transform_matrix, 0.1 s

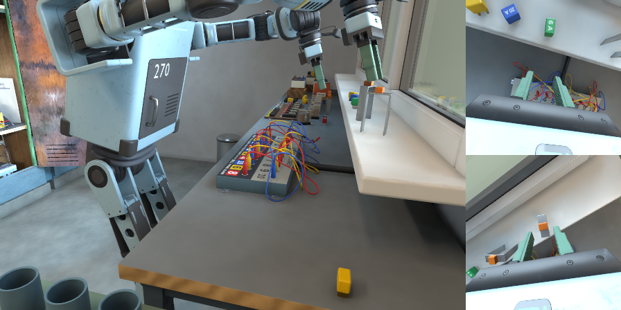R 664 -181 296, 31 -13 -94, -33 -94 2, 41. L 557 120 241, 33 0 -94, 4 -100 1, 41. Base. Camera 559 -946 347, -25 92 -32, 96 26 2
right matrix: 0.891 -0.331 0.311 0.664 -0.306 -0.944 -0.126 -0.181 0.336 0.017 -0.942 0.296; gripper: 0.041
left matrix: 0.942 0.035 0.334 0.557 0.036 -0.999 0.005 0.120 0.334 0.008 -0.943 0.241; gripper: 0.041
base: 0.000 0.000 0.000

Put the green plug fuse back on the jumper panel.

right matrix: 0.891 -0.331 0.311 0.664 -0.306 -0.944 -0.126 -0.181 0.335 0.017 -0.942 0.295
left matrix: 0.946 0.105 0.307 0.598 0.102 -0.994 0.028 0.123 0.308 0.005 -0.951 0.250
